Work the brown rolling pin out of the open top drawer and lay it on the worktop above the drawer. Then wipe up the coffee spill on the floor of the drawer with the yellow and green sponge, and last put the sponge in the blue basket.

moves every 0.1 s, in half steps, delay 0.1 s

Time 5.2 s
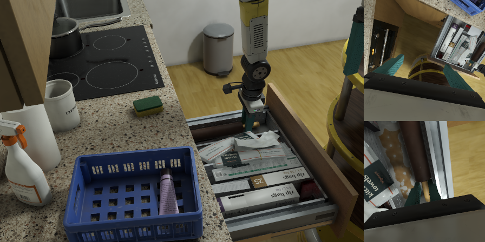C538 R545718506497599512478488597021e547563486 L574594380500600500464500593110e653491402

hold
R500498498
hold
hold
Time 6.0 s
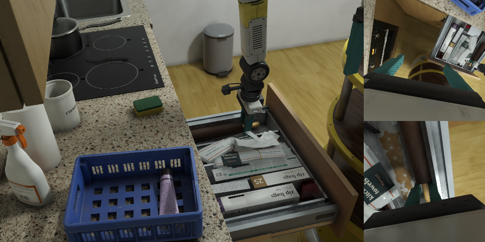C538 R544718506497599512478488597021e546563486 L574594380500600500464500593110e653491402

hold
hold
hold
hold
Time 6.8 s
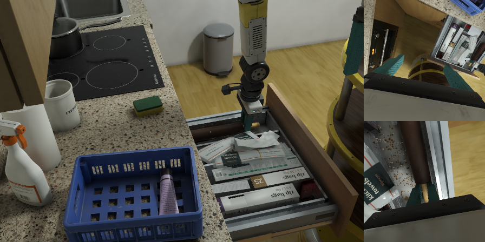C538 R544718506497599512478488597016e546563486 L574594380500600500464500593110e653491402

R502466498500500498500
R500448498500500498500
R502434498500500498500
R507422497501500494500
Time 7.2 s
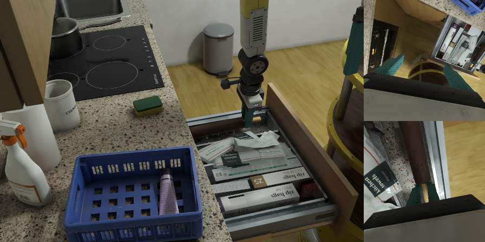C538 R544712506500599512477488597016e548557486 L574594380500600500464500593110e653491402

R511414498503500488500
R516410499505500485500
R522410501505500485500
R534426505503500488500
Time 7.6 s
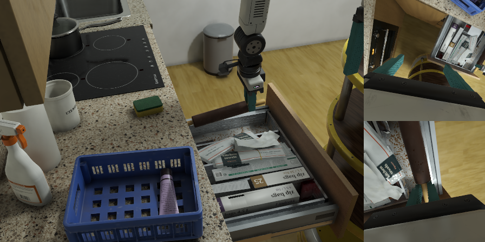C538 R547692505511598515476488596016e555541486 L574594380500600500464500593110e653491402

R543444509501500494500
R545446510499500504500
R541438509497500512500
R529422508496500520500
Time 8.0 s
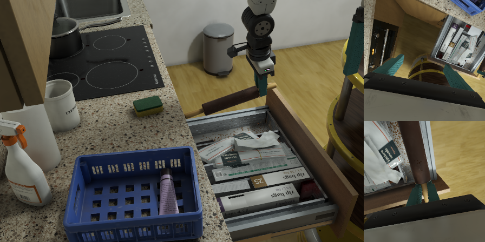C538 R556679507513598516476488596016e563528487 L574594380500600500464500593110e653491402

R517408506495500523500
R511410504495500523500
R507420504495500522500
R506440501497500516500
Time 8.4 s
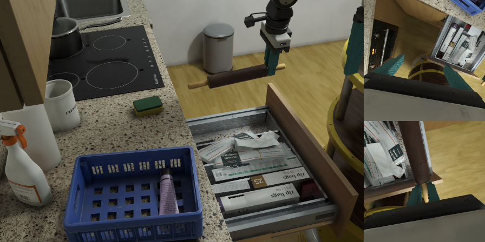C538 R560660508497599512477488597016e580509491 L574594380500600500464500593110e653491402

R506460501497500512500
R502478500
hold
hold
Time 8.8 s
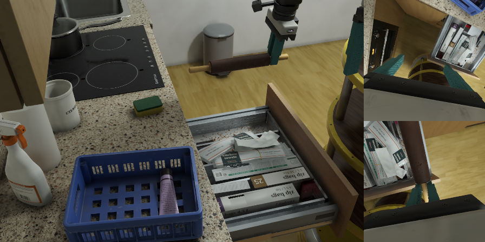C538 R560653509491599510478488597016e592501493 L574594380500600500464500593110e652491402

hold
R502498500499500504500
hold
hold
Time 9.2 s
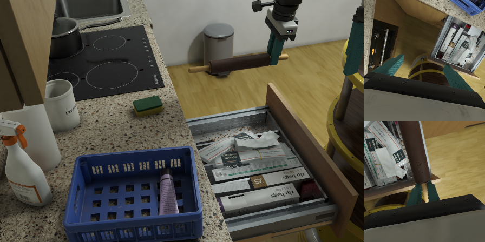C538 R560653509491599510478488597016e592501493 L574594380500600500464500593110e653491402

R500496500
R500496500499500504500
hold
hold
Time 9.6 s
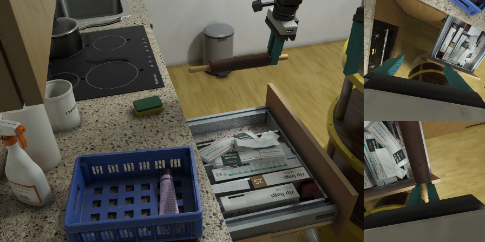C538 R560653509490599510478488597016e592501493 L574594380500600500464500593110e653491402

hold
hold
hold
hold
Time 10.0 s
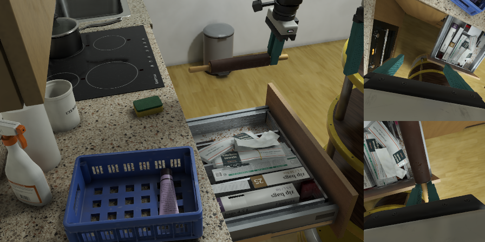C538 R560653509490599510478488597016e592501493 L574594380500600500464500593110e653491402

hold
hold
hold
hold
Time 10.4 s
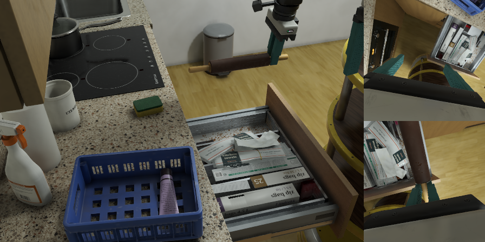C538 R560653509490599510478488597016e592501493 L574594380500600500464500593110e653491402

hold
hold
R486496491
R466498478498500502500
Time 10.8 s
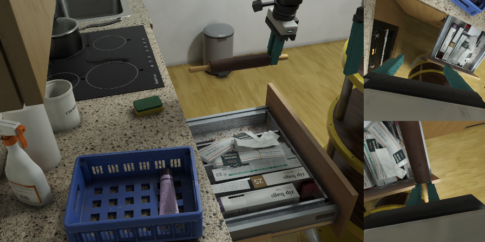C538 R560653508490599510478488597016e592501493 L574594380500600500464500593110e653491402

R447500462
R430498452496500501500
R420498446
R414498443495500503500
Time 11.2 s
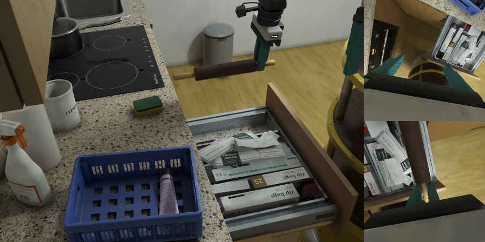C538 R547653500492599509478490597016e588504491 L574594380500600500464500593110e653491402

R411498440493500503500
R411498440
R413500440496500501500
R413500440496498501500
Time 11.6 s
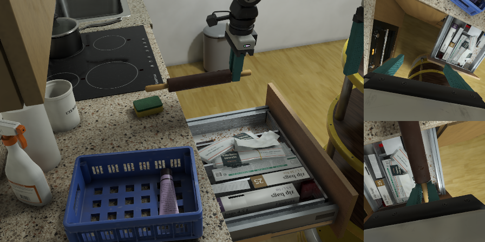C538 R527654486493600506478493597016e580510487 L574594380500600500464500593110e653491402

R410498442495498503500
R411498440493500503500
R413498440
R412500442496500501500
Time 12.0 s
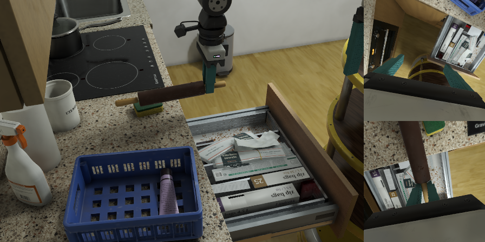C538 R507655473495600503478496597016e570520482 L574594380500600500464500593110e653491402

R413500440496500501500
R414504445495500503500
R422518453495500503500
R434534463
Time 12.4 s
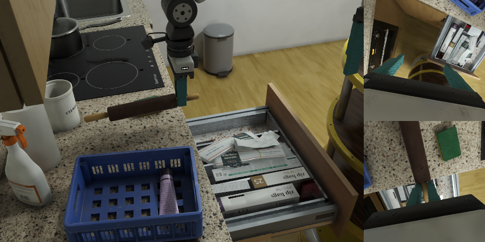C538 R491656462497600501478499597016e561533477 L574594380500600500464500593110e653491402

R452548477497500503500
R470554489
R484546497500500502500
R494532499
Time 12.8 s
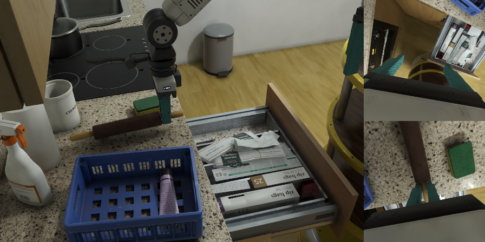C538 R479668456498600499478500597016e553549474 L574594380500600500464500593110e653491402

R500522500500500502500
R503518503500500498500
hold
hold
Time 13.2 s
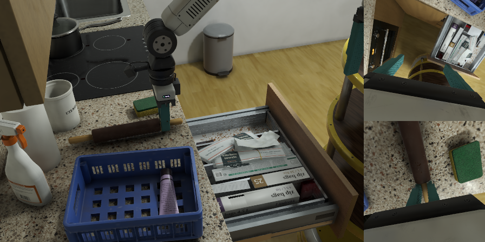C538 R478672456497600499477500597016e551554474 L574594380500600500464500593110e653491402

R504500501
hold
R502496500499500504500
hold
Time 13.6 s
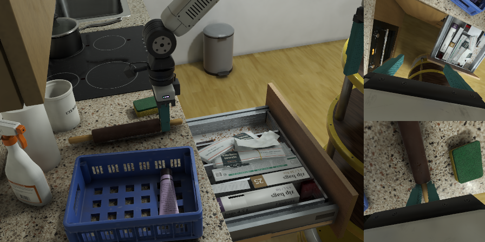C538 R478672456498600499477500597016e551554474 L574594380500600500464500593110e653491402

hold
hold
R502498500500500498521
hold
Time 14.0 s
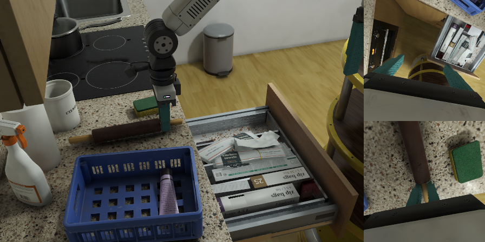C538 R478672456497600499477500597016e551553474 L574594380500600500464500593110e653491402

hold
hold
hold
hold
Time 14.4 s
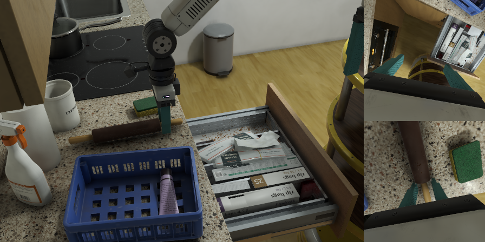C538 R478672456497600499477500597037e551554474 L574594380500600500464500593110e653491402

hold
hold
R504484501501500496537
R506468501
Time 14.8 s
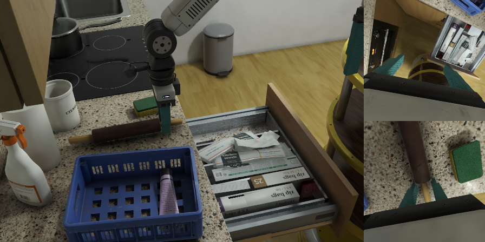C538 R479672456498600499477500597037e551554474 L574594380500600500464500593110e653491402

R507446504
R506432509
R495434522500496500500
R484446537500494498500
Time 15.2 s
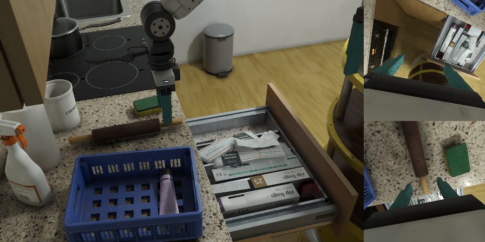C538 R479660457499600500477500597074e554547475 L574594380500600500464500593110e653491402

R469464559500492498500
R460478571500490500500
R458488573500488500500
R461490565500490500500
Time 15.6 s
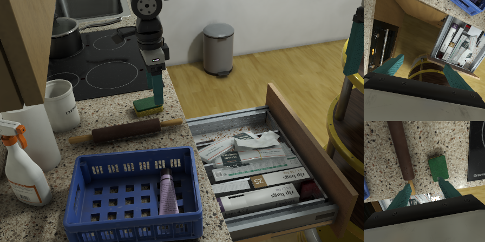C538 R472653471500600500470500595074e552548482 L574594380500600500464500593110e653491402

R471494549500492500500
R481494533
R492496517500498500500
hold
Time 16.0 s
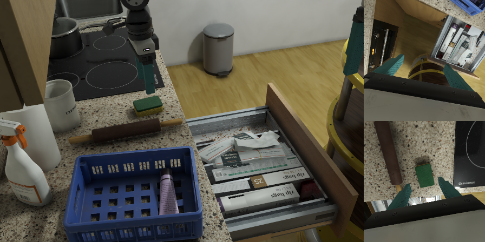C538 R465652480500600500465500594074e549554488 L574594380500600500464500593110e653491402

hold
hold
hold
R502516500
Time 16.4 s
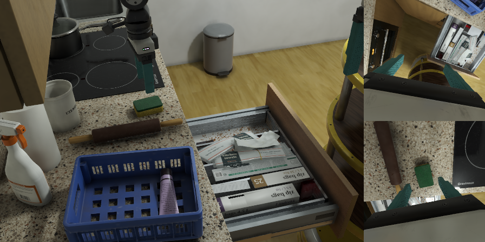C538 R465652480500600500465500594074e549555489 L574594380500600500464500593110e653491402

R502536500
R502554498
R502558498
R502554500
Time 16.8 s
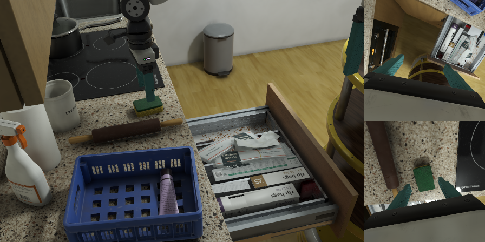C538 R465661480500600500465500594074e547559488 L574594380500600500464500593110e653491402

R502542502
R502534500
R502528498
R502516498
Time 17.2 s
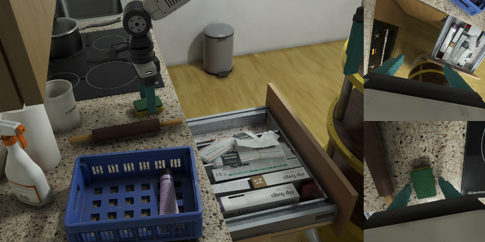C538 R465671480500600500465501594074e546566488 L574594380500600500464500593110e653491402

R502504500
hold
hold
R504498499500500500460
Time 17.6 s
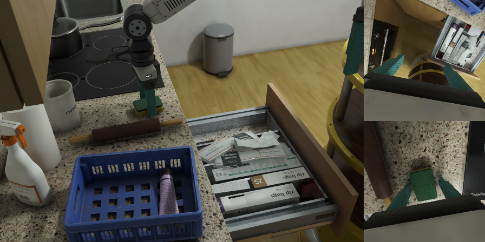C538 R465672480500600500465500594074e545568488 L574594380500600500464500593110e653491402

hold
hold
hold
hold
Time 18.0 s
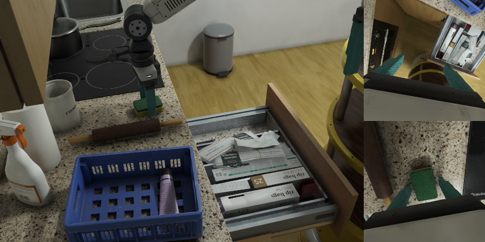C538 R465672480500600500465500594074e545567488 L574594380500600500464500593110e653491402

hold
R502498500
hold
hold
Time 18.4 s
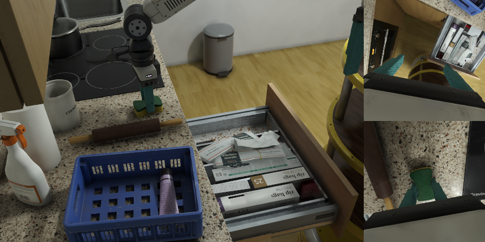C538 R465672480500600500465500594037e545567488 L574594380500600500464500593110e653491402

hold
hold
hold
R508488502502506500500
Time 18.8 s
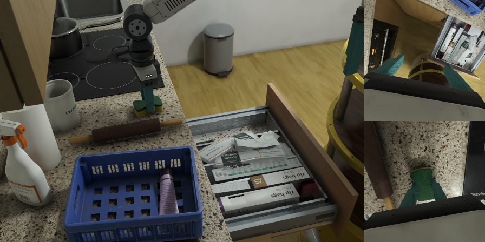C538 R465672480500600500465501594036e545567488 L574594380500600500464500593110e653491402

R514476503502512500500
R520460504500520500500
R525452505500528500500
R531454507500532500500
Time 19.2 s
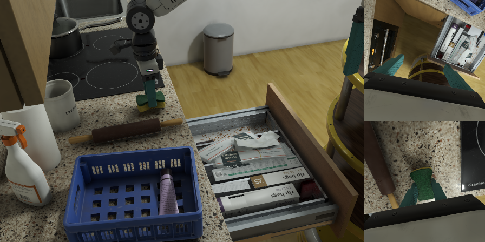C538 R468666481500600500477500597036e547561488 L574594380500600500464500593110e653491402

R539464510500534500500
R547478512500536500500
R550488513500536500500
R552496513500536500500
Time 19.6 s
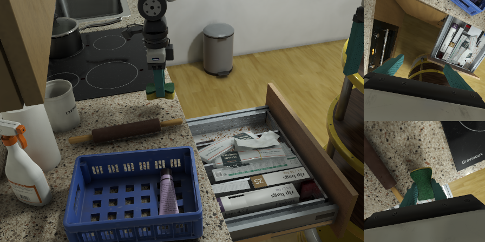C538 R477660483500600500503500600036e552547488 L574594380500600500464500593110e653491402

R552498513500536500500
R552498513500534500500
R552498513500534500500
R552500513500536498500
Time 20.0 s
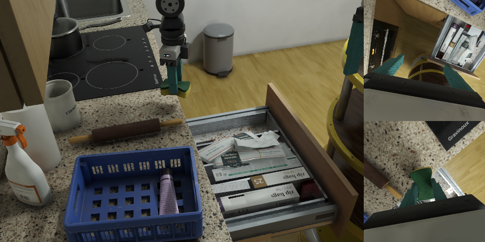C538 R488660486499600500530500595036e557537487 L574594380500600500464500593110e653491402

R550498513500536498500
R551498511500534500500
R552500513500534500500
R552504513500536500500
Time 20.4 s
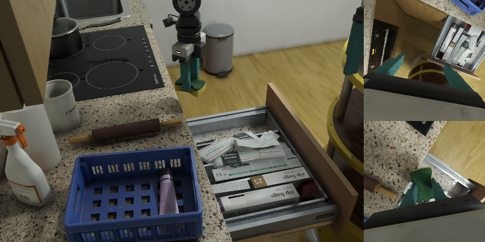C538 R499660489500600500555500584036e561530486 L574594380500600500464500593110e653491402

R548508512500536500500
R545518512500534500500
R543528511500534498500
R539538510500536498500
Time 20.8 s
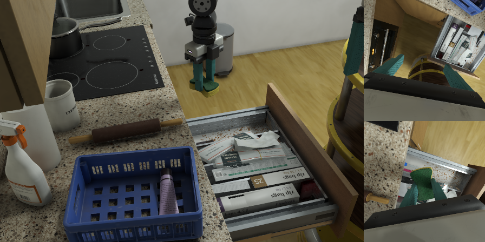C538 R509663492500600500575500566036e564526485 L574594380500600500464500593110e653491402

R535548510500536500500
R533558509500534502500
R529562508500534500500
R525560507500532500500
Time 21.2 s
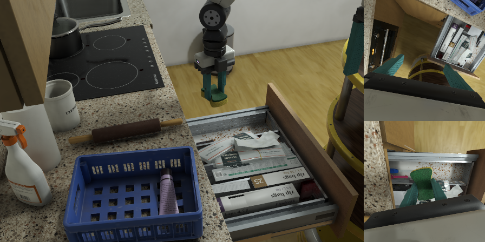C538 R516675494500600500590500543036e562530484 L574594380500600500464500593110e653491402

R523556507500528500500
R519542506500522500500
R514526503500516500500
R508512502
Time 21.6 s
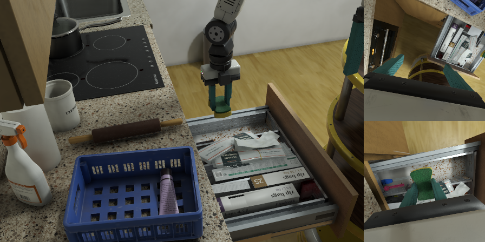C538 R520685495501600500597499526036e557538484 L574594380500600500464500593110e653491402

hold
hold
R498520500
R498544500
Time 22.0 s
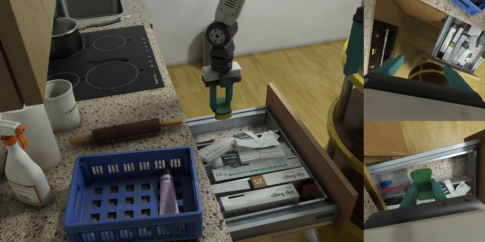C538 R521688495500600500597500523036e556539484 L574594380500600500464500593110e653491402

R497568497
R495582497500500502500
R494588499
R497584497
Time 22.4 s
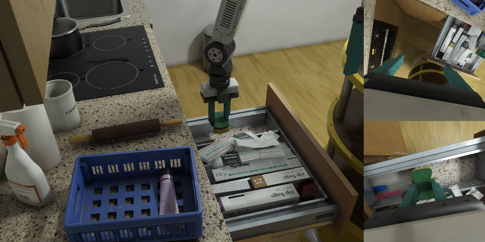C538 R520704495500600500597500523036e550551485 L574594380500600500464500593110e653491402

R498568498
R499548496
R501526488
R510508480
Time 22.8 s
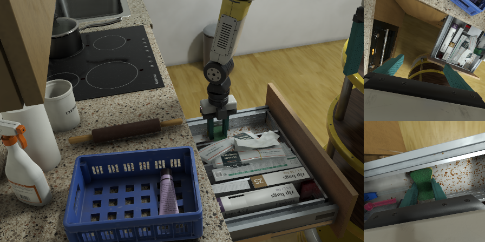C538 R519718494500600500597500523036e546565486 L574594380500600500464500593110e653491402

R528500485
R545500501
R561500513
R570500517
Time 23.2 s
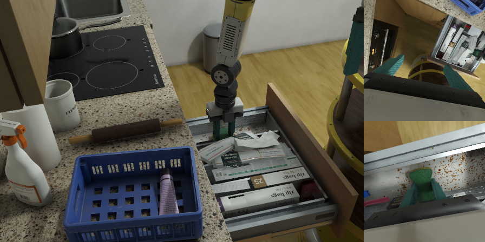C538 R525718492499600500597500523036e546565487 L574594380500600500464500593110e653491402

R574500518
R576498516
R576500516
R572500516
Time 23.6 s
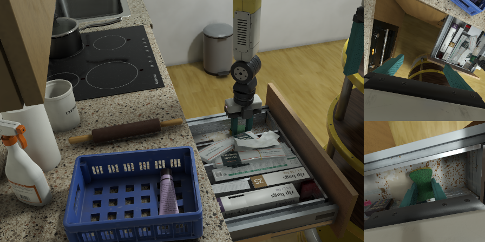C538 R541718496499600500597501523036e546562498 L574594380500600500464500593110e653491402

R561498513
R547498512500496498500
R527500508500488498500
R509500504500480500500
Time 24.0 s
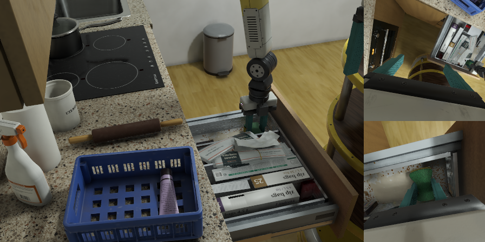C538 R552718499500600500597500525036e547562507 L574594380500600500464500593110e653491402

R502500502500472500500
R499500504500466500500
R499500504500464500500
R502500502500464500500
